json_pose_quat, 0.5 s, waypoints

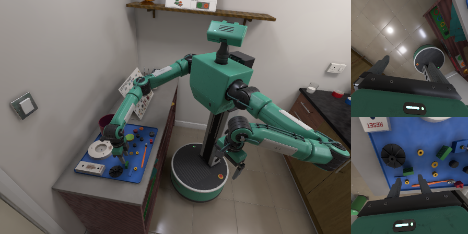R 706 36 86, -12 8 -99, -57 -82 0, 47. L 390 449 313, 0 0 -100, 0 -100 0, 110. Base. Camera 818 675 900, -44 -64 -63, -85 53 7
{"right": {"position": [0.706, 0.036, 0.086], "rotation": [0.022, -0.952, 0.298, 0.070], "gripper": 0.047}, "left": {"position": [0.390, 0.449, 0.313], "rotation": [0.001, 1.000, 0.000, -0.001], "gripper": 0.110}, "base": [0.000, 0.000, 0.000]}

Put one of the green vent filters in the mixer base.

{"right": {"position": [0.704, 0.041, 0.036], "rotation": [0.017, -0.953, 0.294, 0.068]}, "left": {"rotation": [0.000, 1.000, 0.000, -0.001]}}
